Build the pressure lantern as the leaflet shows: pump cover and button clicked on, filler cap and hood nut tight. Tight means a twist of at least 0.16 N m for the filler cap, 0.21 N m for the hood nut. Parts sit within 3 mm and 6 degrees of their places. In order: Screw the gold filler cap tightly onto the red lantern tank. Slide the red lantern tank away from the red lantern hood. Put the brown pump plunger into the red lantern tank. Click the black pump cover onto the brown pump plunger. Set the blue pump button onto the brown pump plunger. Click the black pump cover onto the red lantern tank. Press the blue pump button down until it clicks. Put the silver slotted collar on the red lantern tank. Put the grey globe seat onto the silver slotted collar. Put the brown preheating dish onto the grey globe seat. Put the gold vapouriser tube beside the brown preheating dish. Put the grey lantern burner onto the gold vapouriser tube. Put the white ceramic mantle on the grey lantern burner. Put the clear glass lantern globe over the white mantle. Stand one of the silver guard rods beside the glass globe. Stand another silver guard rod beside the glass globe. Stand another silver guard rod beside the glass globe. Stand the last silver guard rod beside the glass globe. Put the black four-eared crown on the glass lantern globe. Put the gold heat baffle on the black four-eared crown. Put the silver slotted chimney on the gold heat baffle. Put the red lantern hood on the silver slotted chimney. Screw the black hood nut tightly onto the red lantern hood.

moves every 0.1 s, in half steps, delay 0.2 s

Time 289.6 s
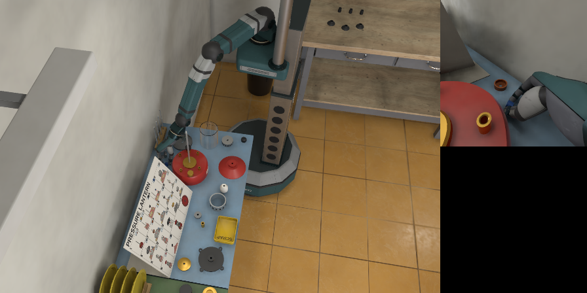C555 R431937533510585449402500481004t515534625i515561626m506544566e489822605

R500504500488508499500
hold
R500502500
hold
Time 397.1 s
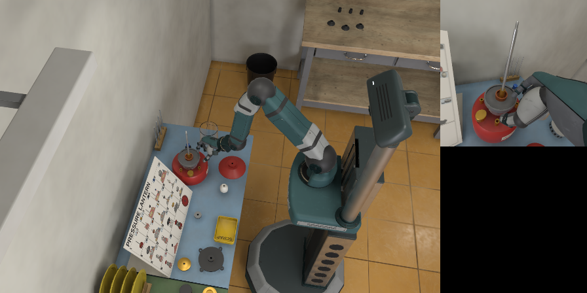C555 R477899517458589481448494585027t515518625i515576625m507543573e532770496

R493548392499476498500
R491556395498476496500
R488564399497476495500
R488570403499476494500
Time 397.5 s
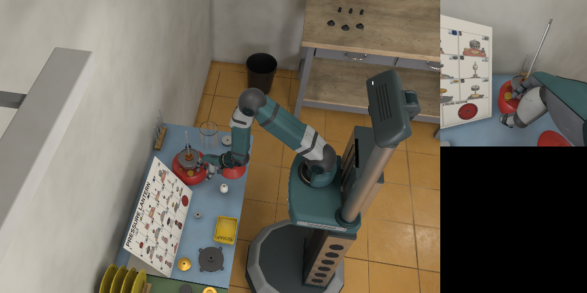C555 R477907496462589474435494575028t515517625i515576625m507544574e525775489

R490574407499476494500
R491570418499480494500
R492564430499482494500
R495548449500488496500
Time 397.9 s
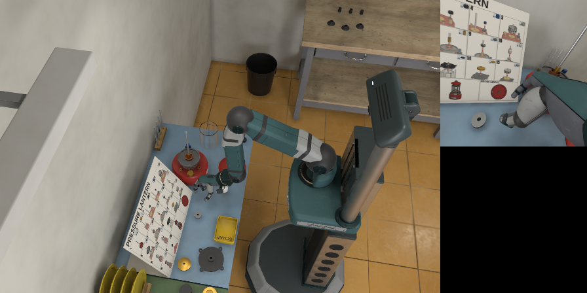C555 R475922477471590468423497564028t515517625i515576625m507544574e515787479

R497530468499492498500
R499514485
R499504494
hold
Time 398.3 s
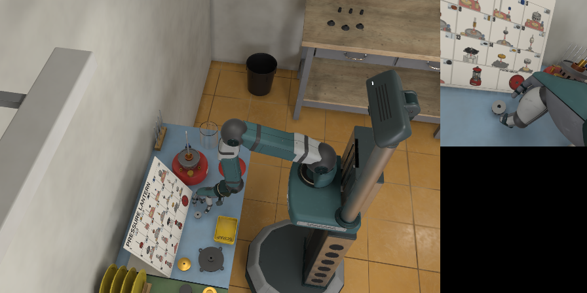C555 R474931468476591465418500557028t515518625i515576625m507544574e510796473

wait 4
R494504492500498500500
R488510484500496500500
R487520482500494500500
R488528484
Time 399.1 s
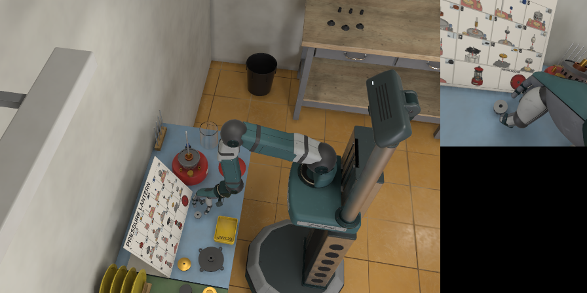C555 R474931467476590465418500557028t515518625i515576625m507544574e509797472

R495526489
R498518496500498500500
hold
hold
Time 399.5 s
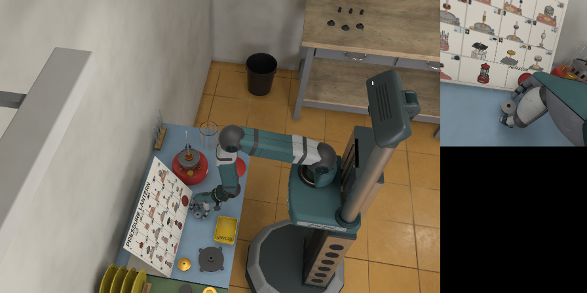C555 R472936463477590464416500554028t515518625i515576625m507544574e508802469

R500500500
hold
Rt500506500i500495500
hold
Ri500495500
Rt500505500i500495500
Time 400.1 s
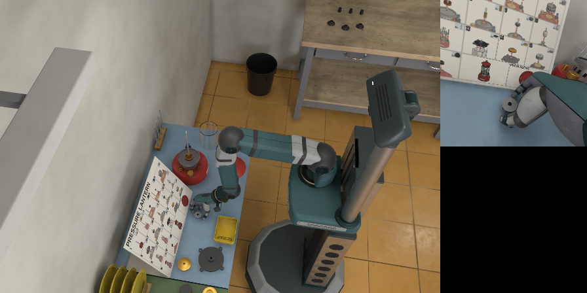C555 R472937463477591465416500554026t515518625i515575625m507544574e507803469

Rt500505500i500495500
Rt500505500i500495500
Rt500501500i500499500
Rt500506498i500494498m500500499
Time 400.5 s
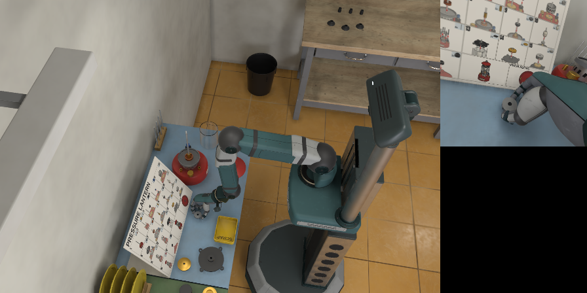C555 R472937463477591465416500554017t515525625i515569625m507544574e507803469

Rt501511497i502489497m500500497
Rt501514496i502487496
Ri502488497m500500497
R500492504m500500497
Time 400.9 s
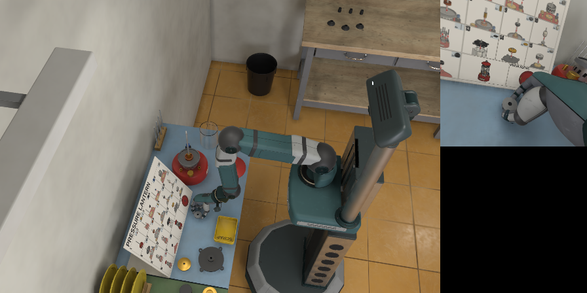C555 R472937463477591465416500554015t515526624i515568625m507544572e507803469

R500480509500502500500i501488497m500500497
R502464521500506500500m500500497
R502450537500510500500
R504432554500514500500m500500497
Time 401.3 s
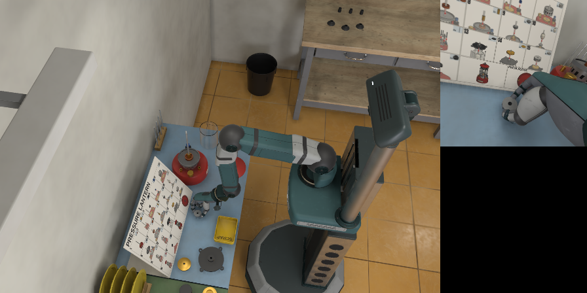C555 R472934465477591465416500555014t515527624i515568625m507544569e508801470

R505420564500516500500
R505416569500516500500m500500497
R506416571500516500500
R506416571499516498500i502487497m500501497
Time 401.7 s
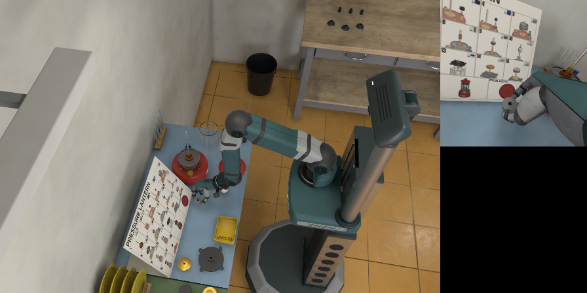C555 R472920476473590467422500563014t515527624i515568625m507544566e513788476

R509418572499516498500
R509416573500516500500
R509416573500516500500
R509416573500516500500
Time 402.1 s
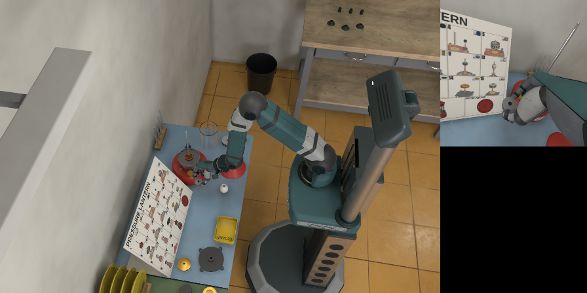C555 R474903490470591470430500572015t515527624i515568625m507545563e525772482

R509418573500516500500
R508418574500516500500
R503418574500516500500
R499416574500514500500
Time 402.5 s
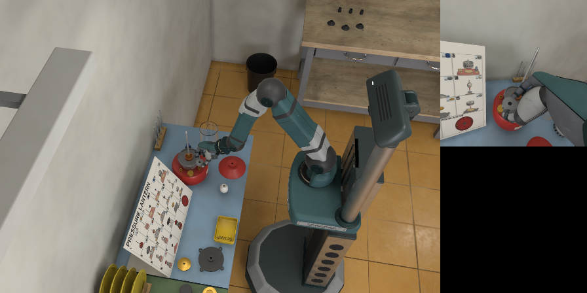C555 R475886504466591474439500579015t515527624i515568625m507545562e539759485

R493416572500514500500
R488416571500512500500
R481418565502510499500
R469428551
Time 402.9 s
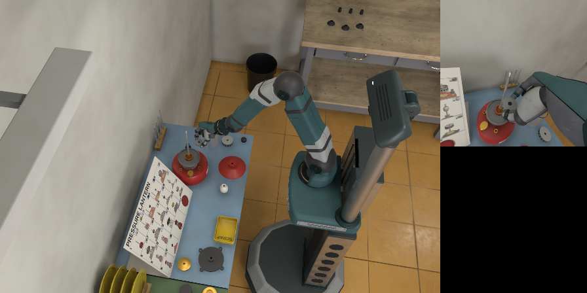C555 R474869519464590478448500585015t515527624i515568625m507545562e553750484

R461442535
R462466514500498500500
R471486501
R485498496500498500500
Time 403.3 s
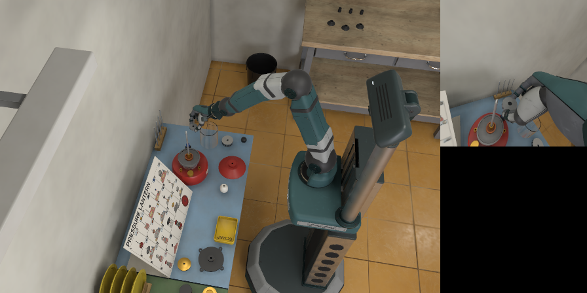C555 R468855528463591479450500587015t515527624i515568625m507545562e558747483

R495500498
hold
hold
hold
hold
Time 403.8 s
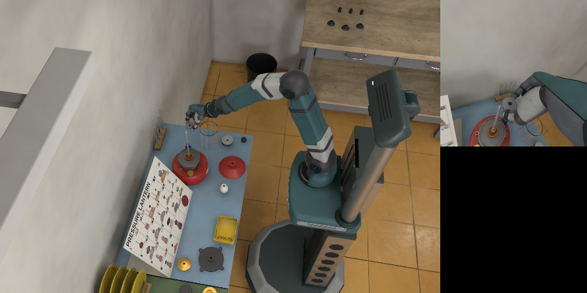C555 R465855528464591479449500586015t515527624i515568625m507545562e557748483

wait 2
R493500495500498500500
R484502490500496500500
R480504486500496500500
R480506486500496500500
R487508491
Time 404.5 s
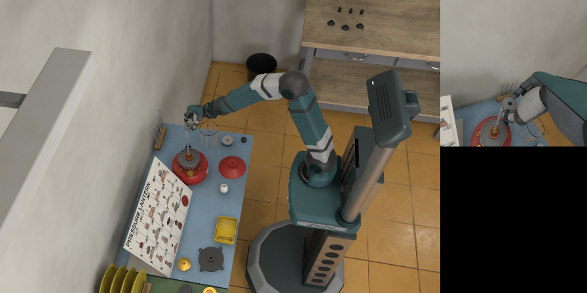C555 R463855526464591478448500585015t515527624i515568625m507545562e556748483

R496510496
R500512500
R500516500500500500500
R500526500
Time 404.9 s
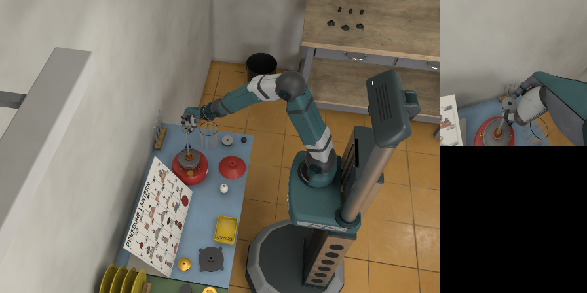C555 R461857525464591477447500585015t515527624i515568625m507545562e554749484

R500540500
R500556500
R500570500
R500580500
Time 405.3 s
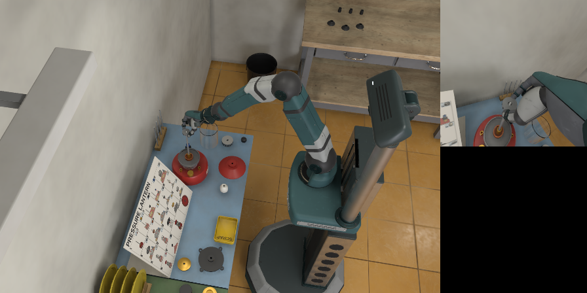C555 R461863525464591477447500584015t515527624i515568625m507545562e551751485

R500580500
R502580499
R503580501
R501580502
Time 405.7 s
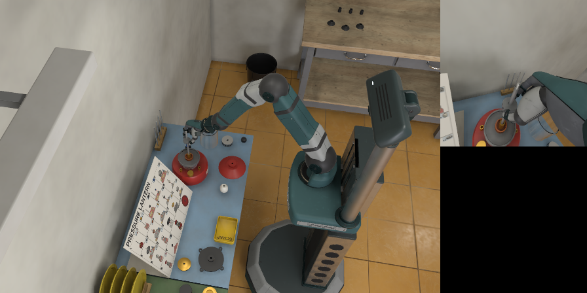C555 R461879525464591477446500584015t515527624i515568625m507545562e542759490

R500574500
R500558500
R503540501
R503526501
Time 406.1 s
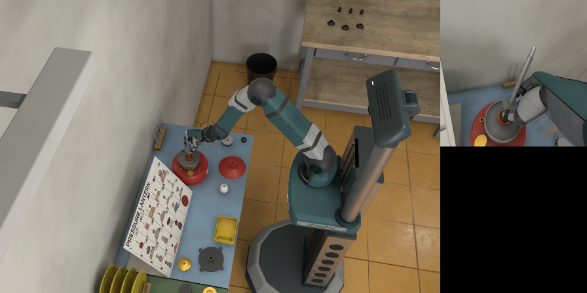C555 R461895524465591477446500584015t515527624i515568625m507545562e533769495

R500516500
R500508500
hold
hold
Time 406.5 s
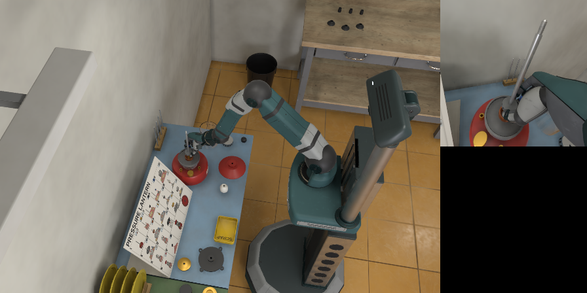C555 R461900525464591477446500584015t515527624i515568625m507545562e530773497

hold
Rt500509498i501490498
R500498500t500503499i500497499
Rt500499500i500501500
R500496500t500497500i500503500
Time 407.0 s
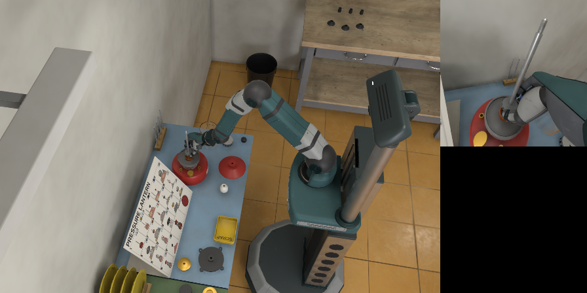C555 R461900525464591477447500584015t515527624i515568625m507545562e529773497

R503488501t500495500i500505500
R507480501501502502500t500490500i500509500m500499505
R529474504499508507500t500492500i500507500m500498507
R553476507497514513500i500504500m499499508
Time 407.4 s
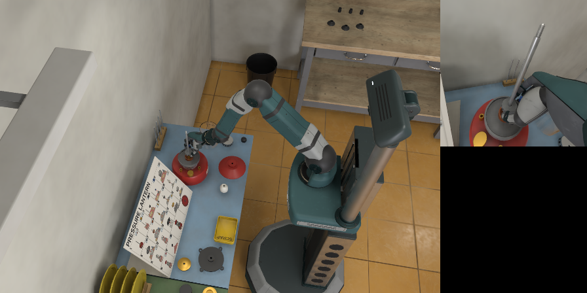C555 R461898525464591478447500585021t515523624i515572625m507545563e530773497

R580494505497520517500m499500506
R597518497497524521500m500500505
R600540477495522522500m500500503
R593550458495516521500m500500502
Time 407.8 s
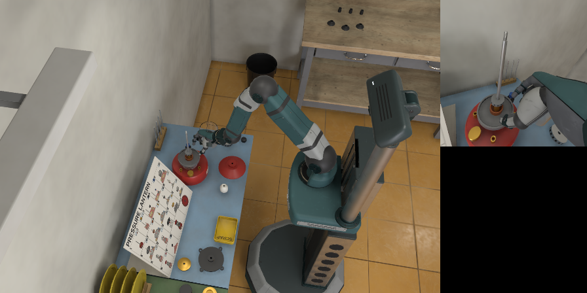C555 R473895526453586481456496590030t515516624i515578625m506544572e535768497

R582558440495508513500
R572562429495502509500
R564566426494498505500
R559568429493498504500
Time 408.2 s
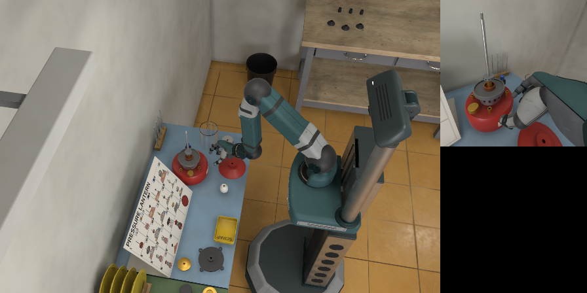C555 R491905517441579483466495594030t515516624i515578625m506544574e530777503

R555566435492496502500
R549558445
R534544461496498500500
R519528475
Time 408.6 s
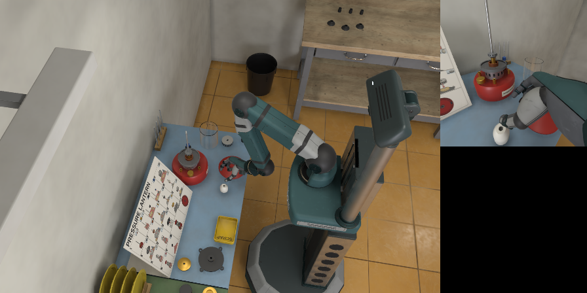C555 R503918503440577478464498593030t515516624i515578625m506544574e520796504

R509514487497500499500
hold
hold
hold
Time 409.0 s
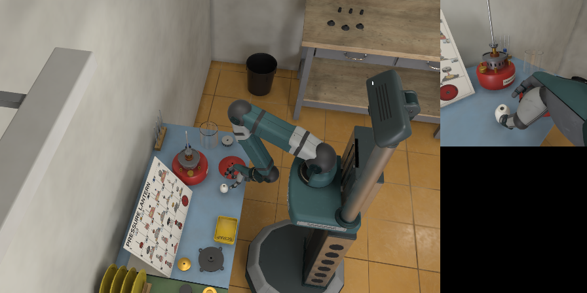C555 R507923498440577476463500593030t515516624i515578625m506544574e516806504

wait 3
R490504498500498500500
R481510494500494500500
R478522491500494500500
R480532492500496500500
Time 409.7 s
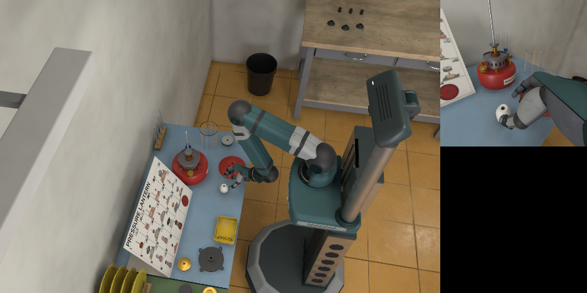C555 R505924498440577476462500593030t515516624i515578625m506544574e516806503

R487538497
R496538500500498500500
R500530500
R500520500
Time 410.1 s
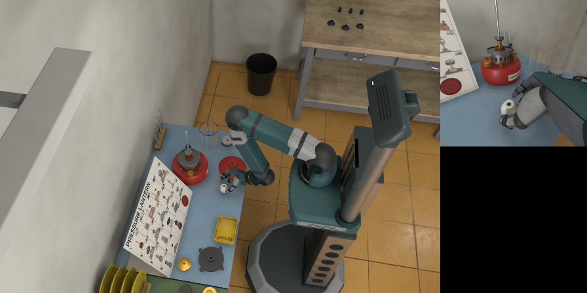C555 R502930497441577474460500592030t515516624i515578625m506544574e514811501

R500510500500500500500
hold
hold
Rt500505500i500495500
